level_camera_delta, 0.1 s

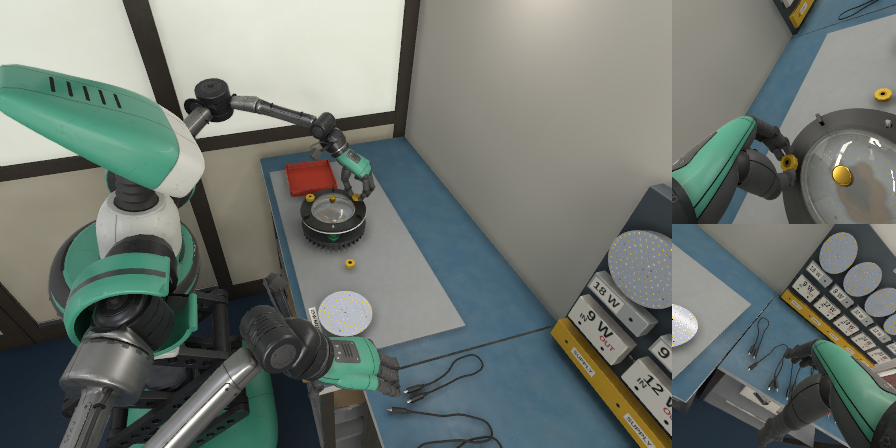R 15 588 287, 0 100 0, 96 0 27, 96, tips 15 -12 123, 21 106 124, 4 106 125, -13 107 122, -28 104 102. L 50 699 909, 0 100 1, -93 -1 36, 17, tips 13 -31 124, 24 -63 125, 6 -64 125, -10 -42 56, -22 -41 51. Base. Camera 1605, -1 67 74, 100 1 0

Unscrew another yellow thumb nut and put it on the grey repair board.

R500500500t500500500 L498501499500458500485t505485496i498509497m500508497r500498499l501501501 B500500500
